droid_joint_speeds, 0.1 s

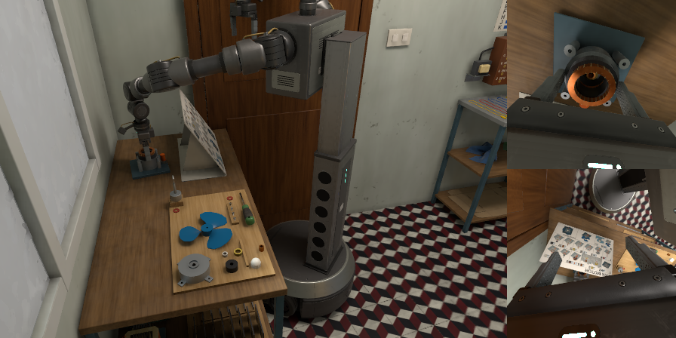R joints 145 -2 -92 109 -61 50 137, 311 45 534, -1 0 -100, -97 24 1, 110. L joints 78 37 -106 57 -65 4 -15, 591 423 76, 0 0 -100, 79 -61 0, 87. Torso joints 850. Base. Camera -556 1379 842, 45 -73 -52, -85 -52 -2

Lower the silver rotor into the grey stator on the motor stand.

[0.01, 0.00, 0.01, 0.01, 0.00, 0.00, 0.01, 0.00, 0.19, 0.20, 0.08, 0.37, -0.21, -0.07, 0.12, 0.58, -0.001, 0.000, 0.000, 0.00]
